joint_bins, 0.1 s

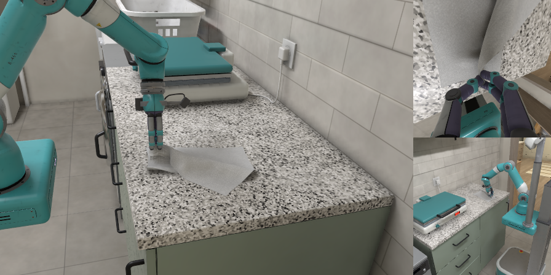R joints -10 27 103 -45 70 102, 430 -18 309, -4 -39 -92, -9 -92 39, 0, tips 0 -4 121, 10 4 122, -10 1 122. Torso joints 535. Camera 307 -814 747, 27 85 -46, 96 -28 4

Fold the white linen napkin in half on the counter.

128 129 130 130 124 130 0 128 128 128 128 128 128 128 128 128 128
